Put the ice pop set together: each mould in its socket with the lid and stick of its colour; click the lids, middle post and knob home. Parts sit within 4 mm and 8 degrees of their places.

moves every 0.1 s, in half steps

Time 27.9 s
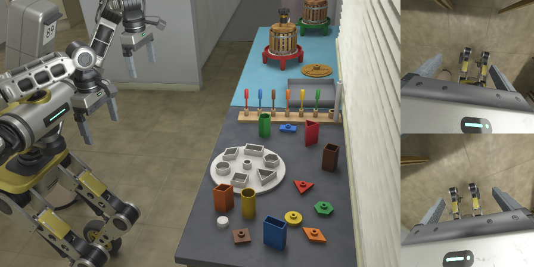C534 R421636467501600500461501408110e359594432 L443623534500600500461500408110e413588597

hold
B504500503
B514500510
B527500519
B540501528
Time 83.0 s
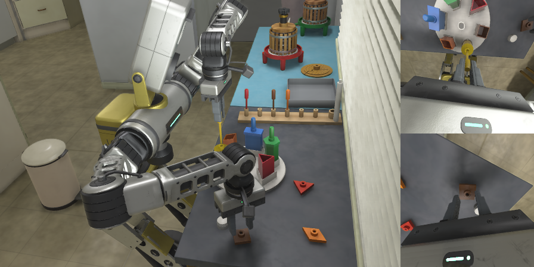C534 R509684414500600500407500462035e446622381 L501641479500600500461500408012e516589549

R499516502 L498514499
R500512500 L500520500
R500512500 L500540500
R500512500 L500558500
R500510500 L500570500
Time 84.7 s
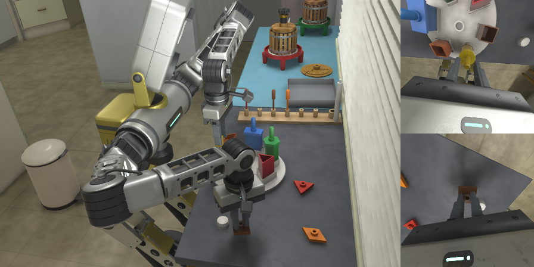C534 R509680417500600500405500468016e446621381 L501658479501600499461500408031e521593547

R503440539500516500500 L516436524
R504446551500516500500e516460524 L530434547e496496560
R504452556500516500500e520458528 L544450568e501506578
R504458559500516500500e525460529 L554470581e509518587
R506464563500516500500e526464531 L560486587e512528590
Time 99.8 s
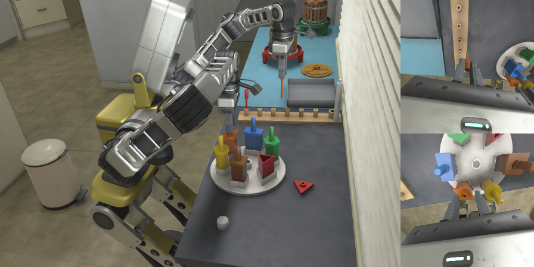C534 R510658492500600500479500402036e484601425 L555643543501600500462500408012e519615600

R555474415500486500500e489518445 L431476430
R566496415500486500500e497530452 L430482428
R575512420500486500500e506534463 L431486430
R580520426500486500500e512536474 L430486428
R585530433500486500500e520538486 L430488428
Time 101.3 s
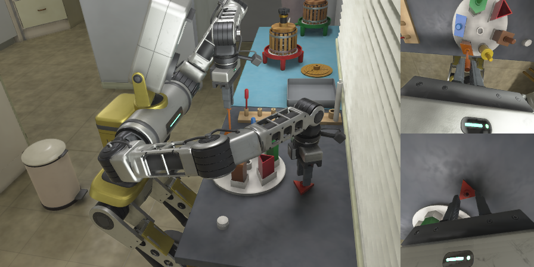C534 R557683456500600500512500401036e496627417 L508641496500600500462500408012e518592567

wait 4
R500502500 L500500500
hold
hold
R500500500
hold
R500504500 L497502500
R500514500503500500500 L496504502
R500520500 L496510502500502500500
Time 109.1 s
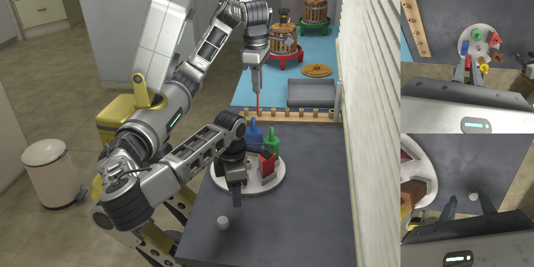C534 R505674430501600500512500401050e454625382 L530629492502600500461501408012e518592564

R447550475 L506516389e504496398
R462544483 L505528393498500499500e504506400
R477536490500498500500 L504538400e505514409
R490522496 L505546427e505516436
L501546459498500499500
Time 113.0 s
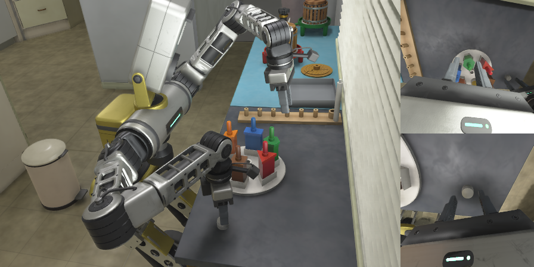C534 R498683427501600500513500401050e445631378 L551641487515599494465499406035e523595558

L572486573496496489500e504512559
L572490576496496489500e503514558
L572492576496494489500
L570494574496494489500
L572496573499496489500
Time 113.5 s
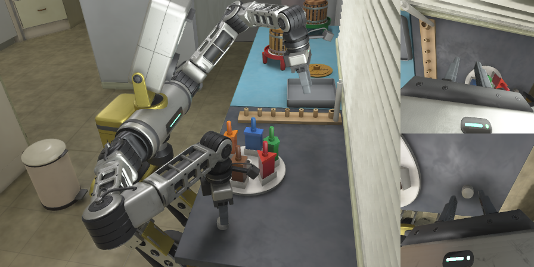C534 R498683427501600500513500401050e445631378 L570638507525596491469499405035e524600574

L573500574499496489500e500520543
L573502574496496489500e497520543
L570502574496496489500e499524541
L570506574496496489500e501526535
L572512573498496487500e501526533
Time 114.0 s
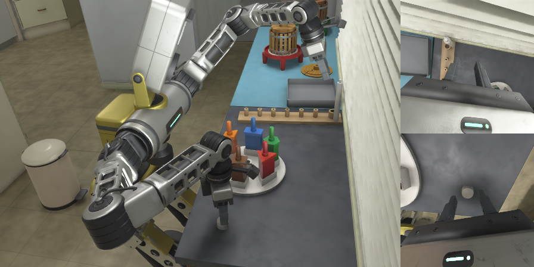C534 R498683427501600500513500401050e445631378 L590639528535593489472499404035e524606585

L567518572498494487500e502526531
L553524554498496490500e502524525
L534526534499496492500
L515516516500498494500
hold
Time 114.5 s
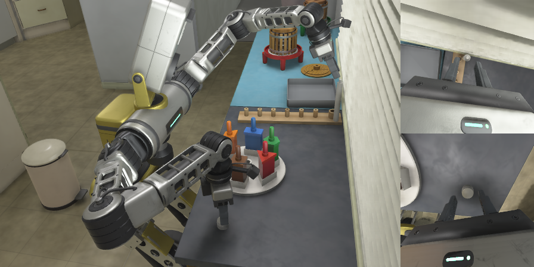C534 R498683427501600500513500401050e445631378 L600644538542590489475500403035e524612591

L501500498
hold
L500502500
L500510500
L501522498500498500500
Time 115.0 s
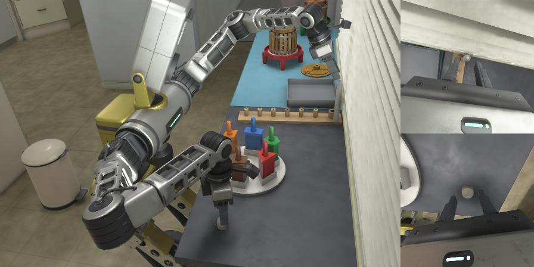C534 R498683427501600500513500401050e445631378 L600646538542590489475500403035e524612591

L508538497
L513552498e516530506
L513552498
L510544498
L505526497
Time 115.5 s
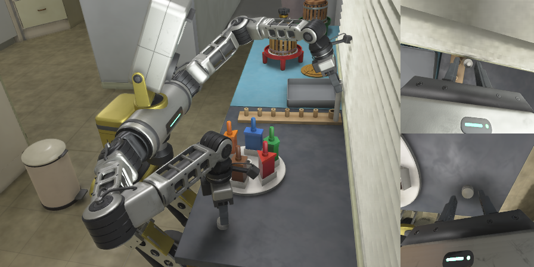C534 R498683427501600500513500401050e445631378 L603658538542590490476500403035e527618592

L504512498
hold
L500500500
L500500500500500500464
hold
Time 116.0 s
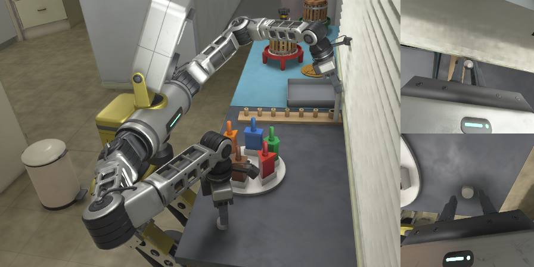C534 R498683427501600500513500401050e445631378 L603659537542590490476500403017e528618592

hold
hold
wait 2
L500476500
L500448500
L497420500
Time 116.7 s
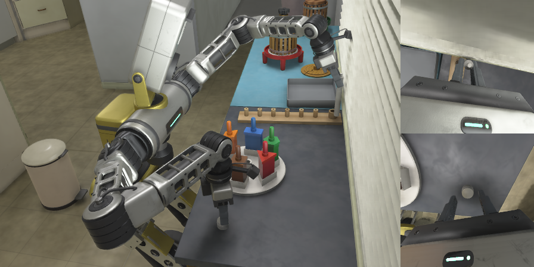C534 R498683427501600500513500401050e445631378 L603653538542590490476500403016e528617591

L494406498e493462475
L475406483e487458475
L452420467e483462483
L434438454e479466490
L425452449e480470493
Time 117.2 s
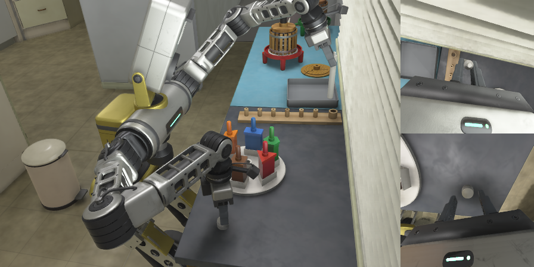C534 R498683427501600500513500401050e445631378 L594631531543590490476500403016e524607586

L420466446e480472493
L417472444e479472490
L415478442e482472487
L416482441e482472484
L415488442e483472480
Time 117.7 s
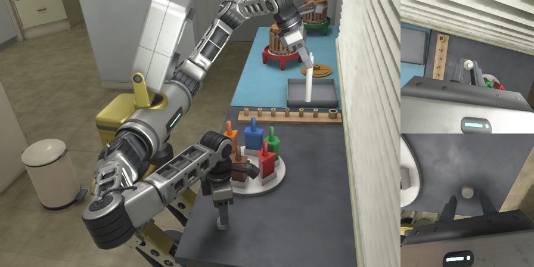C534 R498683427501600500513500401050e445631378 L569623514543590490476500403016e519599583

L414492441e483474477
L414496441e483472474
L414502441e481472470
L414508441e481472467
L416516441e482474463
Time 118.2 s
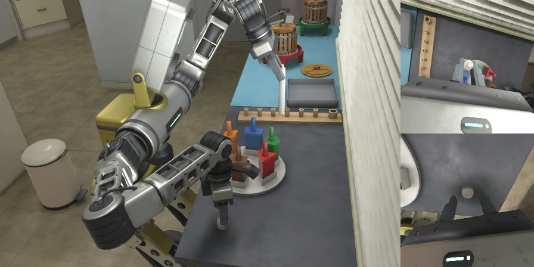C534 R498683427501600500513500401050e445631378 L546624498543590490476500403016e514591575

L418522442
L418530445e500488457
L424542447e504494456
L431556451e500492455
L442572460e497492458
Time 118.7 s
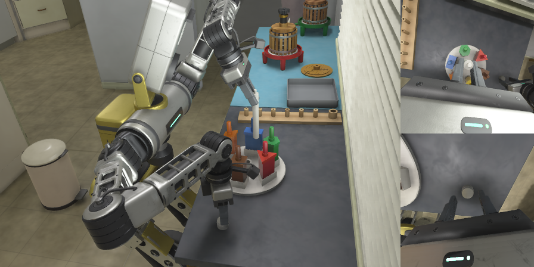C534 R498683427501600500513500401050e445631378 L525636484543590490476500403016e512587562

L454582471e500496463
L475574483e505500473
L489554491
L497530497
hold
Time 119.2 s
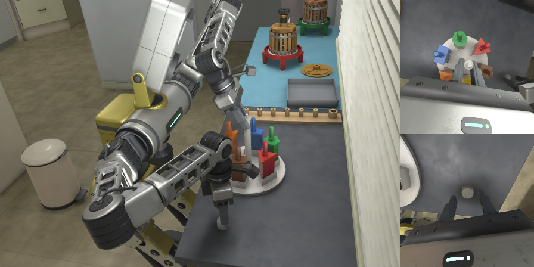C534 R498683427501600500513500401050e445631378 L520650480542590490476500403016e513587555

hold
hold
R498510499 L496500502499502502500
R498520496502500501500 L493502505
R500526497 L495504503
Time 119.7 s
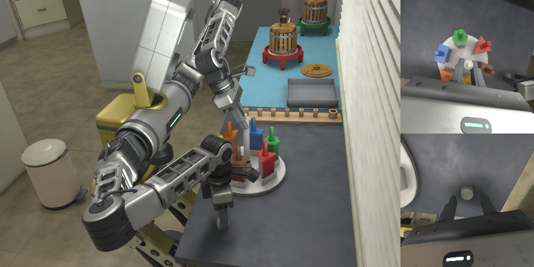C534 R498686427500600500513500401050e445632378 L519651481542590489475499403016e513587556

R500526500 L499506502
R499526502 L500510500
R500522500 L500516500
R500514500 L500522500
R500508500500502500460 L500528500
